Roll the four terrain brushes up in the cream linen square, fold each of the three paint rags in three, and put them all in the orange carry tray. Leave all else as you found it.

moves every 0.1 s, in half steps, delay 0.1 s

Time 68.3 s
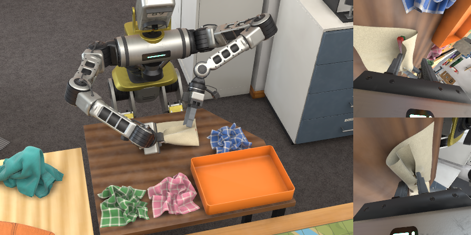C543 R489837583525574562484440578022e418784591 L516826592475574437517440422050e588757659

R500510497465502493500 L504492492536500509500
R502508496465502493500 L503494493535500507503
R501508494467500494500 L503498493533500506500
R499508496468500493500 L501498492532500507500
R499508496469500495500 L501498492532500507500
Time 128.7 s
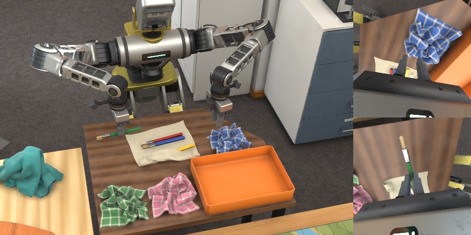C543 R454825582500600500467500594010e389762610 L544823594500600500543500410025e585760653

hold
hold
hold
R519500499e518488495
R543502499
R571502497
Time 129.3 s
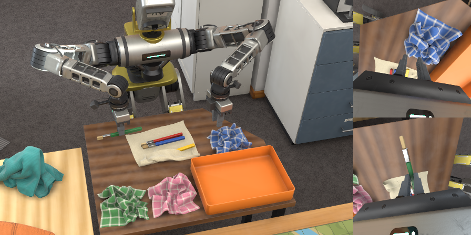C543 R456825582500600500467500594010e390761610 L544823594500600500543500410025e585760653

R590506496500498500500
R594510498
R588512499e582492477
R577512502e573494483
R568514503499498498500e566500486
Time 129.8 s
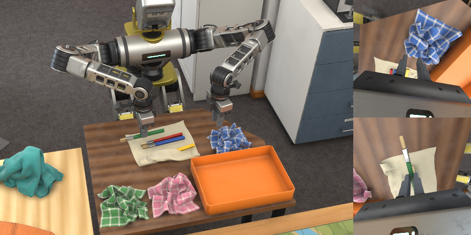C543 R478827581500600501466499594010e411758602 L544823594500600500543500410025e585760653

R561518506
R555522508 L500500500
R544528511
R534534510
R520534508
